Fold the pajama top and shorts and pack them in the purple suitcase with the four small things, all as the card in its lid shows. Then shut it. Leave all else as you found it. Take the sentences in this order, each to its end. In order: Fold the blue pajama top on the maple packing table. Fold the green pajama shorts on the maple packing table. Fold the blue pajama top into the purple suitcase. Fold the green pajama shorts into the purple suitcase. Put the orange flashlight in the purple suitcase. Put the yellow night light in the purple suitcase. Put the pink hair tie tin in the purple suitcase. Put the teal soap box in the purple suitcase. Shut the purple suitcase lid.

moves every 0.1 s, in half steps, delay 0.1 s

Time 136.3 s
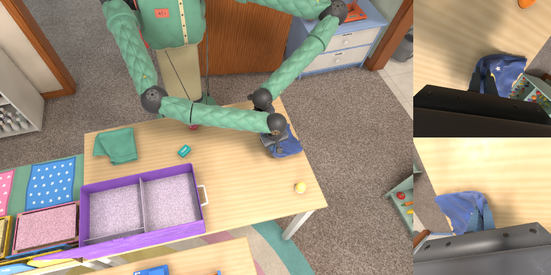C559 R563795412509600504406510468008e434727439 L553795445509600503594490532009e629704534

R508436505 L506436505
R502440502 L502440504
R498442502 L498442502
R498442500 L496442502
R498442502 L498440502
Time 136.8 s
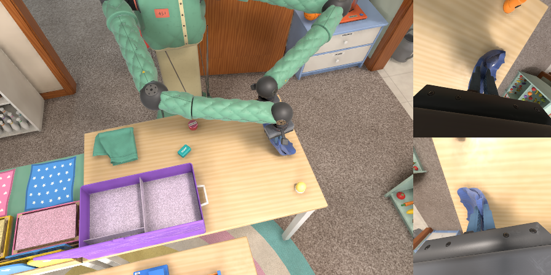C559 R565778413509600503406510468008e435719438 L555779446509600503594490532009e631698538

R498442502 L498442504e500480498
R498442502 L498444502
R498442502 L498442502
R498440502 L498442502
R496442504 L496442502
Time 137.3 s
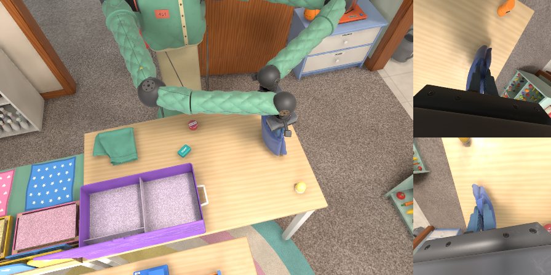C559 R565763413509600503406510468008e435711436 L555763446509600503594490532009e631693540

R498442502 L496442502
R498442502 L498442502e497482494
R498446502 L498448504
R498466502 L496468504
L498488502
